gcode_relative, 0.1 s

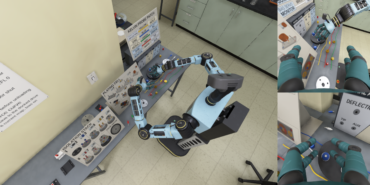R 603 -111 948, 62 41 -67, 55 -84 0, 37, tips 19 -27 131, 19 27 131, -19 24 131, -19 -24 131. L 518 88 1094, 16 -80 -58, -95 -27 12, 112, tips 19 66 131, 19 -66 131, -19 -66 131, -19 66 131. Base. Camera 158 556 2067, 31 -33 -89, -74 -67 -1

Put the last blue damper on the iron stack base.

T1 G91 G1 X0.2 Y5.4 Z1.9 A0.0 B-0.2 C3.9 S37.2
